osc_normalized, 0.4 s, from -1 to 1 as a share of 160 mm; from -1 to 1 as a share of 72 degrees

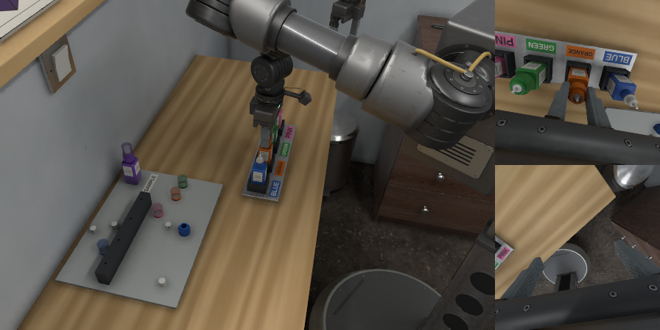R 541 -265 204, 0 0 -100, 0 -100 0, 110. L 465 170 107, 0 0 -100, -43 90 0, 26. Base. Camera -69 847 815, 48 -55 -68, -73 -68 3

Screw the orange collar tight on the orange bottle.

[0.000, 0.000, 0.000, 0.000, 0.000, 0.000, -1.00, 0.002, 0.000, -0.001, 0.002, 0.001, 0.007, 0.26, 0.000, 0.000, 0.000]
